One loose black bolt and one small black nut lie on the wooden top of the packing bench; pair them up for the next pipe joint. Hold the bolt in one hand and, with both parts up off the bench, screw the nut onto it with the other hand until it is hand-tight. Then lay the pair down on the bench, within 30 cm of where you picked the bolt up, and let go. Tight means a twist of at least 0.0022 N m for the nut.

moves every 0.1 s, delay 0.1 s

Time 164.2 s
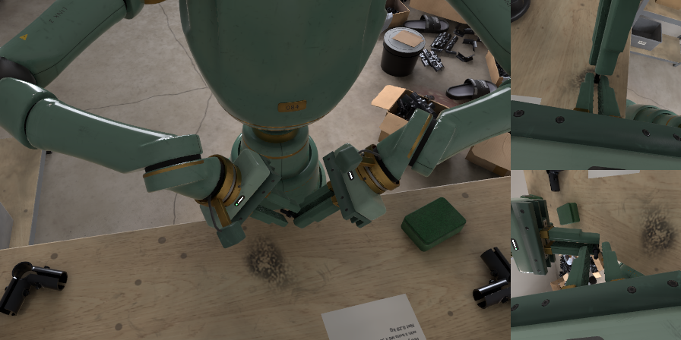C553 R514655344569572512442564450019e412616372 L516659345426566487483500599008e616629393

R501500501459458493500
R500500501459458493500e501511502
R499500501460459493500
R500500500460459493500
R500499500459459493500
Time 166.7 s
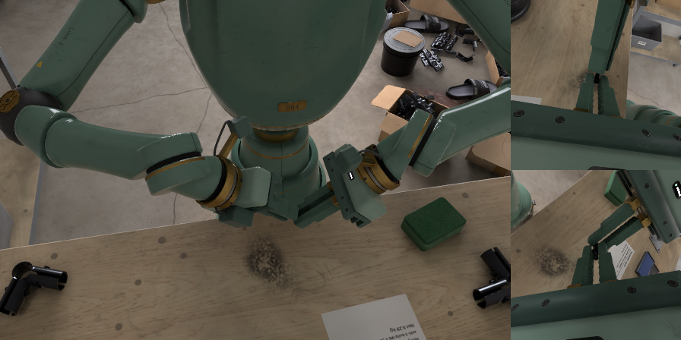C553 R514655344568572512569442457009e415630374 L516659345426566487483500599008e617629393

R500499500541542507500
R500500500540542507500
R499500501540541507500
R499499501540541507500
R500499500540541507500
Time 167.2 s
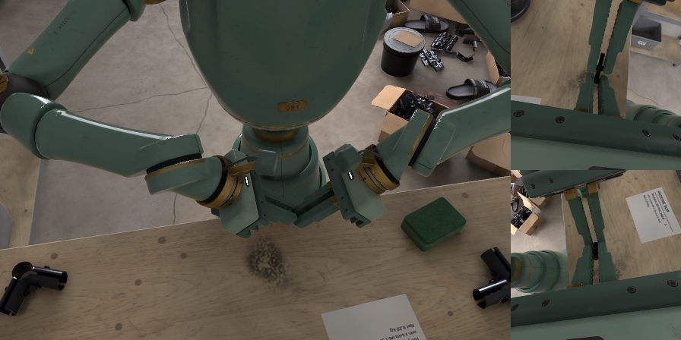C553 R514655344568572512509508401009e413623373 L516659345426566487483500599008e616629393

R500499500541542507500
R500500501541542507500
R500500501540542507500
R500499501540542507500
R500499501540541506500e499483498
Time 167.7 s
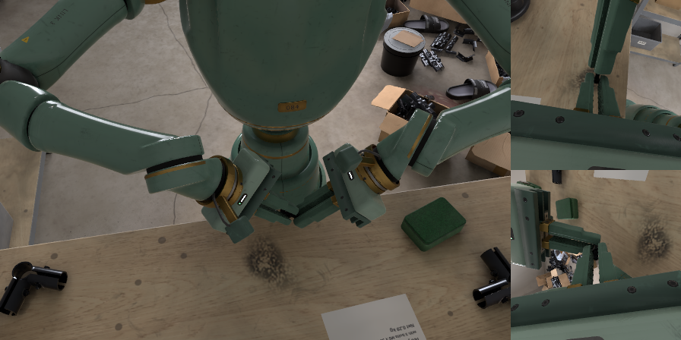C553 R514655344568572512444562446009e412616372 L516659345426566487483500599008e616629393

R500499501541541506500
R500499501541542507500
R500499501540542507500
R500499501540541507500
R500499501541542507500
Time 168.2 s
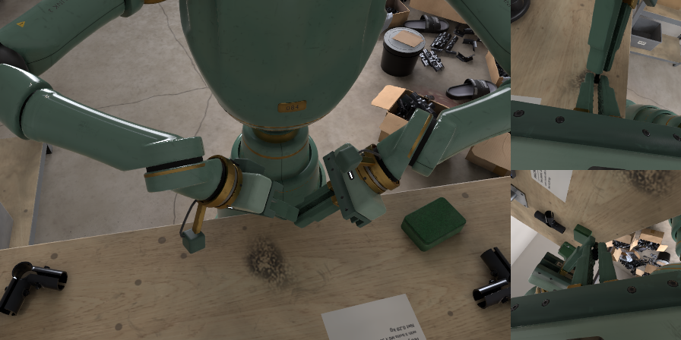C553 R514655344568572512437550560009e412607371 L516659345426566487484500599008e617629393

R500499500537539506510
R500499500523524504500
R500499501508508501500
hold
hold
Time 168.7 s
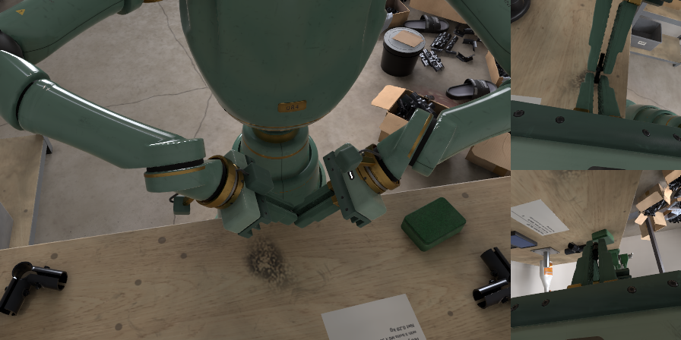C553 R514655344568572512479503598009e413601370 L516659345426566487483500599008e617629393

hold
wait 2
R500500500483482497500
R500500500465465494500
R500500501459459493500e499514501
R500500501460458494500
